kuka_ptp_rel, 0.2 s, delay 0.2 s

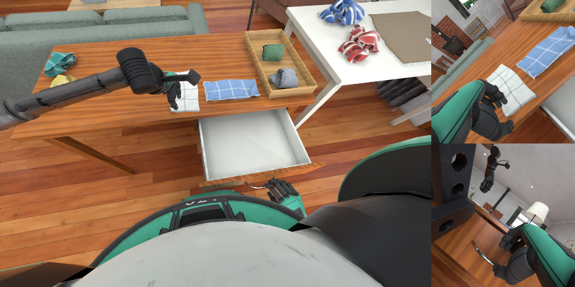R joints -24 68 -70 108 -112 -83 140, 149 -235 714, 72 18 -67, 65 18 74, 34, tips 15 23 124, 21 71 125, 4 72 126, -12 72 122, -28 73 109. L joints 75 43 -81 119 39 -77 69, 478 54 883, 0 -1 -100, -99 17 0, 33, tips 15 -23 124, 21 -71 125, 4 -71 125, -13 -71 122, -27 -73 110. Torso joints 244. Base. Head -10 58. Camera 118 -12 1273, 41 -9 -91, -17 -98 2

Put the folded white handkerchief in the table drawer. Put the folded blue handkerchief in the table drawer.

R: PTP_REL {A1 -0.55, A2 4.03, A3 0.57, A4 5.32, A5 1.18, A6 -1.79, A7 -1.53}
R: GRIP(34.1)
L: PTP_REL {A1 0.07, A2 -0.26, A3 0.13, A4 -0.41, A5 0.06, A6 -0.17, A7 0.11}
L: GRIP(33.9)
